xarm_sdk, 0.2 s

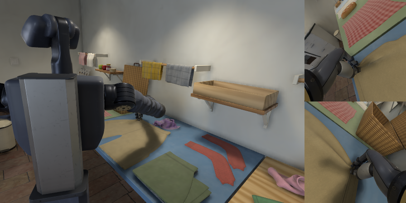R 663 -425 18, 1 0 -100, 94 35 1, 3, tips 16 34 125, 22 52 126, 5 51 126, -13 47 122, -28 49 109. L 592 -7 18, 0 0 -100, -91 -42 0, 0, tips 17 -34 125, 22 -49 125, 6 -49 125, -13 -47 122, -28 -49 109. Base. Camera -646 -141 556, 92 -28 -27, -28 -96 5
right.set_servo_cartesian([663.3, -424.5, 18.3, 179.7, 0.0, 110.4])
right.set_gripper_position(22)
right.move_thumb(15.8, 34.0, 124.8)
right.move_index(22.0, 51.6, 126.1)
right.move_middle(4.5, 51.3, 125.5)
right.move_ring(-12.8, 47.5, 122.0)
right.move_little(-27.6, 48.7, 108.7)
left.set_servo_cartesian([591.5, -6.6, 18.0, 180.0, 0.0, -65.1])
left.set_gripper_position(0)
left.move_thumb(17.2, -34.0, 124.5)
left.move_index(21.7, -48.7, 125.1)
left.move_middle(6.1, -49.1, 124.9)
left.move_ring(-12.5, -47.1, 122.0)
left.move_little(-27.7, -49.1, 109.2)
base.move(0.0, 0.0, 0.0)

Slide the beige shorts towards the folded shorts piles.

right.set_servo_cartesian([660.7, -426.4, 25.0, 180.0, 0.3, 110.4])
right.set_gripper_position(0)
right.move_thumb(19.3, 70.1, 107.4)
right.move_index(18.4, 30.8, 115.8)
right.move_middle(5.0, 41.7, 120.6)
right.move_ring(-12.5, 47.3, 121.6)
right.move_little(-27.6, 48.6, 108.7)
left.set_servo_cartesian([587.5, -8.5, 29.8, 179.8, 0.5, -66.1])
left.move_thumb(19.8, -69.8, 107.5)
left.move_index(18.3, -28.6, 115.1)
left.move_middle(5.0, -40.4, 119.8)
left.move_ring(-12.5, -47.3, 121.9)
left.move_little(-27.5, -49.3, 109.2)
